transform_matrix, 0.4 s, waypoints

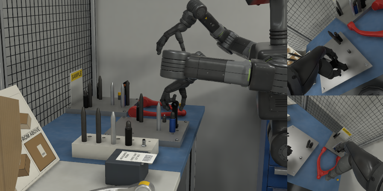R 453 -275 315, 0 0 -100, 100 -1 0, 96, tips 15 -12 123, 21 106 124, 4 106 125, -13 107 122, -28 104 102. L 407 -85 111, -1 -1 -100, -100 5 1, 38, tips 15 -20 124, 23 -73 126, 6 -73 125, -10 -42 64, -21 -39 59. Base. Camera 157 1599 562, 21 -95 -23, -98 -22 0
right matrix: 0.009 1.000 0.000 0.453 1.000 -0.009 0.005 -0.275 0.005 0.000 -1.000 0.315; gripper: 0.096; thumb: 0.015 -0.012 0.123; index: 0.021 0.106 0.124; middle: 0.004 0.106 0.125; ring: -0.013 0.107 0.122; little: -0.028 0.104 0.102
left matrix: -0.047 -0.999 -0.009 0.407 -0.999 0.048 -0.014 -0.085 0.014 0.008 -1.000 0.111; gripper: 0.038; thumb: 0.015 -0.020 0.124; index: 0.023 -0.073 0.126; middle: 0.006 -0.073 0.125; ring: -0.010 -0.042 0.064; little: -0.021 -0.039 0.059
base: 0.000 0.000 0.000

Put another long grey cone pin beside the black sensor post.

right matrix: 0.009 1.000 0.000 0.452 1.000 -0.009 0.004 -0.275 0.004 0.000 -1.000 0.315
left matrix: 0.043 -0.999 -0.007 0.431 -0.999 -0.043 -0.014 -0.049 0.014 0.008 -1.000 0.189; index: 0.023 -0.074 0.125; ring: -0.010 -0.040 0.066; little: -0.021 -0.039 0.060
